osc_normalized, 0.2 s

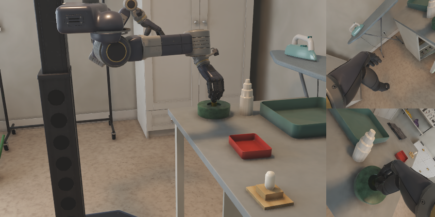R 519 18 881, 0 0 -100, 41 -91 0, 18, tips 16 31 124, 21 64 125, 4 64 125, -12 60 122, -28 63 109. L 348 448 1047, 0 0 -100, -100 0 0, 73, tips 15 -3 124, 21 -91 125, 4 -91 125, -12 -92 122, -28 -93 108. Base. Camera -3 -1386 1312, 20 93 -31, 98 -21 -2

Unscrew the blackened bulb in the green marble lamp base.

[-0.001, 0.003, -0.002, 0.002, 0.000, 0.616, 0.96, 0.000, 0.000, 0.000, 0.000, 0.000, 0.000, -0.001, -0.006, 0.002, 0.000, -0.008, 0.000, 0.000, 0.000, 0.000, 0.000, 0.000, 0.000, 0.000, 0.000, 0.000, -0.54, 0.000, 0.000, 0.000, 0.000, 0.000, 0.000, 0.000, 0.000, 0.000, 0.000, 0.000, 0.000, 0.000, 0.000, 0.000, 0.000, 0.000, 0.000]
